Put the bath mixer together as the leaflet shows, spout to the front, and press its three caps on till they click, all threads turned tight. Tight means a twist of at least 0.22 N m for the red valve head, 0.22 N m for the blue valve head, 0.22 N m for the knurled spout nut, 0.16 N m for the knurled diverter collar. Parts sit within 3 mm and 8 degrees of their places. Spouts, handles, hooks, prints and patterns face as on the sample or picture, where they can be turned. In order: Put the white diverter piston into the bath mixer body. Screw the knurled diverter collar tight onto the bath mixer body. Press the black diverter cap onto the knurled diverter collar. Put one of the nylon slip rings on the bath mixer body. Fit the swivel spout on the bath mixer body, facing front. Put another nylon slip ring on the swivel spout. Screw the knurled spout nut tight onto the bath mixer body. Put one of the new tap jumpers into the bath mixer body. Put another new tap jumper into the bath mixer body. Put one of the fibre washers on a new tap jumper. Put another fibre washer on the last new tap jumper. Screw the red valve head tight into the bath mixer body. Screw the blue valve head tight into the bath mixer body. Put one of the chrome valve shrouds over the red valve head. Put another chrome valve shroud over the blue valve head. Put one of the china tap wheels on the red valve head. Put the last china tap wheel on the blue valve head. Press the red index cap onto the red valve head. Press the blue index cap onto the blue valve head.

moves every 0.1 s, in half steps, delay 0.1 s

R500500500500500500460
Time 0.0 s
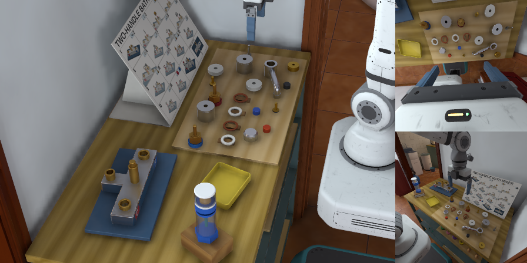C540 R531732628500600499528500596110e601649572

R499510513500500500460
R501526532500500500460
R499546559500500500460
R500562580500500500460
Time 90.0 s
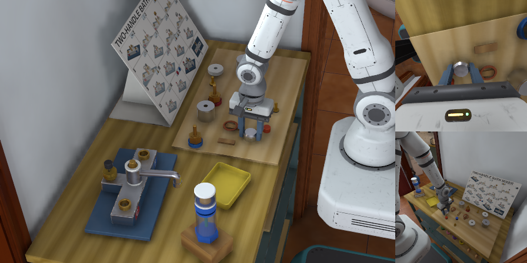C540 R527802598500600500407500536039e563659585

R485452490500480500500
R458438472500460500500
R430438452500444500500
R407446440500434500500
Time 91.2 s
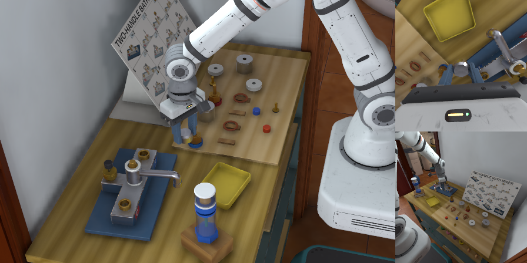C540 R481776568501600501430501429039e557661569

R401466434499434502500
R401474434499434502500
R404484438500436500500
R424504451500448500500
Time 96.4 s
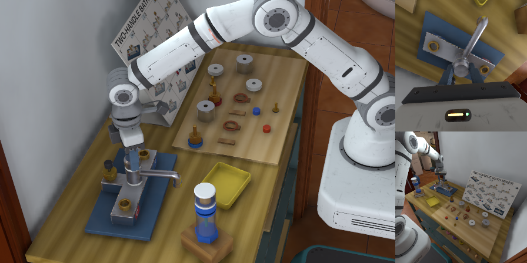C540 R451778548500600500534500406039e534678560

hold
hold
hold
R501498498500492500500
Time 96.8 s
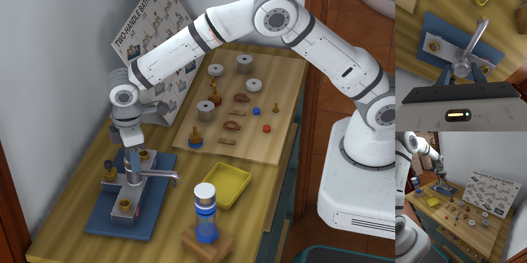C540 R451778548500600500534500406049e534678560

R501498498500456500500
R500498500500418500500
R500500500500396500500
R500500500500392500500
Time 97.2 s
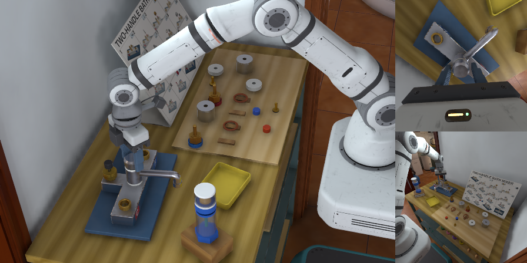C540 R451778548500600500567500426049e534678560

R500500500502390501500
R500500500502390501500
R500500500500390500500
R500500500501390498500
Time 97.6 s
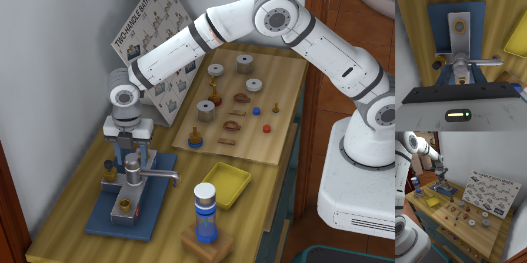C540 R451778548500600500600500494049e534677560

R502500501501390498500
R502498501500390500500
R500498500500390500500
R500500500500392500500
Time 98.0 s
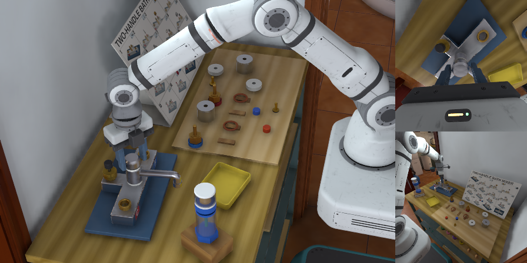C540 R452778548500600500575500566049e534678560

R501500498500392500500
R500500500500390500500
R500498500500390500500
R500500500502390501500
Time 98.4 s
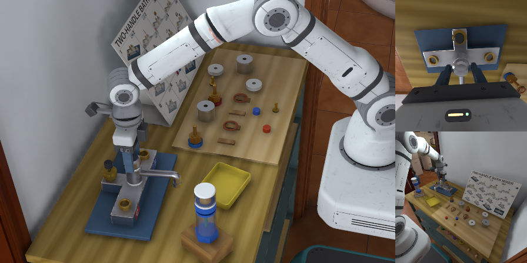C540 R451778548500600500507500600049e534678560

R500500500502390501500
R502500501500390500500
R500500500501390498500
R500500500501390498500
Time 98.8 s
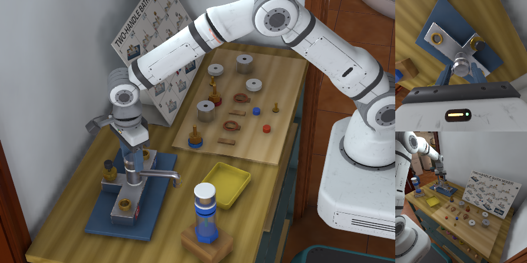C540 R452778548500600499435500576049e534677560

R501498498502390501500
R500498500500392500500
R500498500500392500500
R500502500500398500500
